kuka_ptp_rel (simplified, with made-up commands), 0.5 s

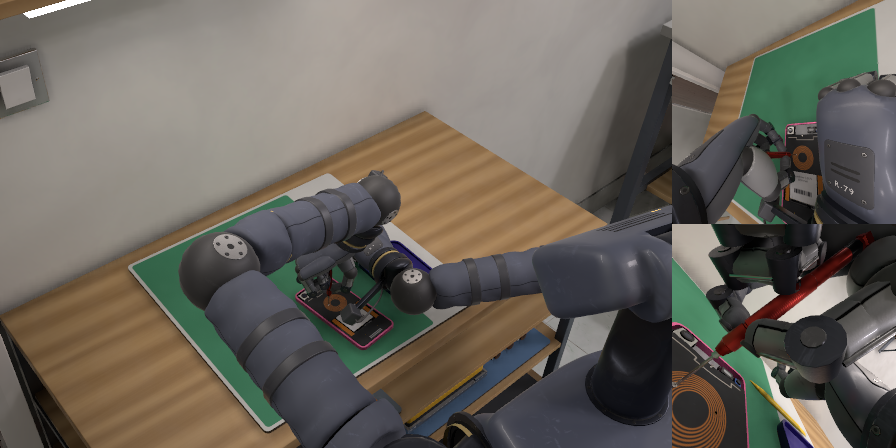R joints 67 15 -91 88 -21 -66 81, 681 36 835, 77 -5 -64, 62 31 73, 0, tips 35 65 102, 21 42 64, 5 40 64, -10 38 59, -22 38 55. L joints 104 21 -110 92 84 -93 123, 547 109 844, -18 -11 -98, -55 -81 19, 0, tips 19 -36 107, 19 -57 108, 6 -45 63, -11 -43 56, -22 -42 51. Torso joints 561. Base. Camera -283 470 1796, 69 -31 -66, -39 -92 2

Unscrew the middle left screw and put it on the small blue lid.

R: PTP_REL {A1 0.06, A2 0.06, A3 0.03, A4 0.19, A5 0.06, A6 -0.11, A7 -0.09}
L: PTP_REL {A1 -0.77, A2 -2.46, A3 0.33, A4 -5.17, A5 5.88, A6 -4.42, A7 13.49}
